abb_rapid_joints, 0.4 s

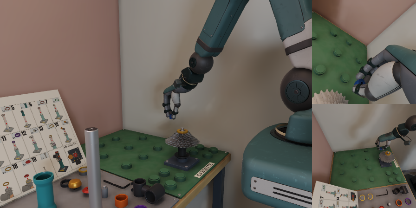R joints 19 12 135 -10 0, 503 -140 174, 9 -3 -100, 94 -33 10, 11, tips 15 32 124, 21 57 125, 4 60 125. Torso joints 646. Base. Camera 4 632 405, 58 -79 -20, -81 -59 -1
MoveAbsJ [19.4,12.1,135.0,-9.8,-0.1], vmax, fine, tool0;
g_MoveTo 10.8;
Set_thumb [15.3,32.5,124.3];
Set_index [21.5,56.8,125.2];
Set_middle [4.0,59.8,125.1];
Set_torso [645.9];
Set_base [0.0,0.0,0.0];

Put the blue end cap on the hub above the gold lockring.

MoveAbsJ [19.7,6.1,144.0,-11.8,-0.1], vmax, fine, tool0;
g_MoveTo 0.0;
Set_thumb [15.5,40.8,122.1];
Set_index [21.1,52.7,124.0];
Set_middle [4.4,56.6,124.0];
